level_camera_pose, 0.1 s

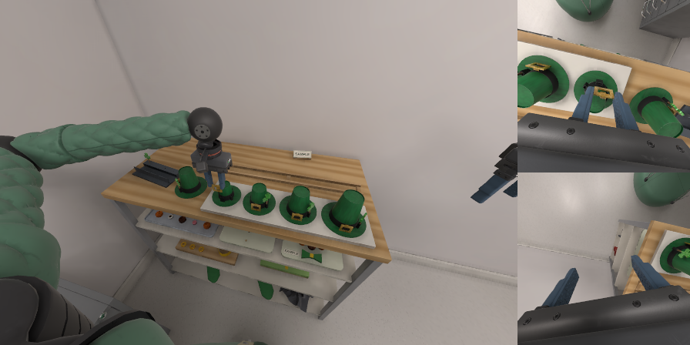R 560 300 280, 0 100 0, -98 0 -19, 89. L -144 400 422, -2 100 -2, -97 -1 25, 33. Base. Head 14 39. Camera 515, 0 64 77, 100 0 0
R640575320500600500402500481089 L464600355498600498403499525033 B500500500 E500500

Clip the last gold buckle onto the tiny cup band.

L466605354498600498403499525029 E501500
